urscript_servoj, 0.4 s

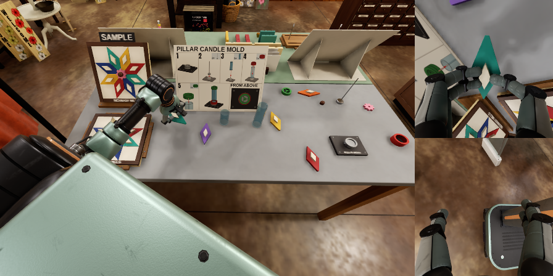R joints -41 15 72 25 -70 -107, -110 -312 631, -60 16 -78, -2 98 22, 126, tips 0 -75 146, 12 74 147, -12 74 147. L joints 5 38 100 29 -86 0, 510 456 931, 31 15 -94, -95 12 -30, 11, tips 0 18 129, 12 -11 131, -12 -10 131. Torso joints 802. Base. Head 32 55. Camera 112 39 1553, 49 30 -82, 53 -85 0
servoj([-0.7075, 0.2534, 1.2489, 0.4415, -1.2252, -1.8649]) # right
rq_move(0) # right
set_thumb([0.000, -0.075, 0.146]) # right
set_index([0.012, 0.074, 0.147]) # right
set_middle([-0.012, 0.074, 0.147]) # right
servoj([0.0944, 0.6647, 1.7385, 0.5003, -1.4924, -0.0042]) # left
rq_move(232) # left
set_thumb([0.000, 0.018, 0.129]) # left
set_index([0.012, -0.011, 0.131]) # left
set_middle([-0.012, -0.010, 0.131]) # left
set_torso([0.802])
set_base([0.000, 0.000, 0.0000])
set_head([0.5572, 0.9598])

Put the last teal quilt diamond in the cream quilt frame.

servoj([-0.1529, 1.0731, 1.6974, 0.8022, -1.2408, -0.1670]) # left
rq_move(255) # left
set_thumb([0.000, 0.011, 0.126]) # left
set_index([0.012, -0.005, 0.127]) # left
set_middle([-0.012, -0.004, 0.127]) # left
